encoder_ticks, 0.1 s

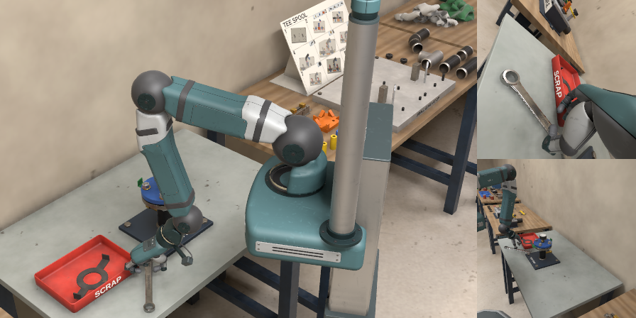R joints 1 70 127 -57 -25, 444 -10 28, 9 -26 -96, 95 32 0, 16, tips 17 25 106, 17 69 107, 6 43 74. Torso joints 817. Base. Camera -81 1335 1333, 17 -82 -55, -98 -20 0
2063,2844,3494,1402,1758,16,17,25,106,17,69,107,6,43,74,817,0,0,2048

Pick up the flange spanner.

2065,2891,3456,1393,1757,16,17,25,106,17,69,108,6,44,74,817,0,0,2048
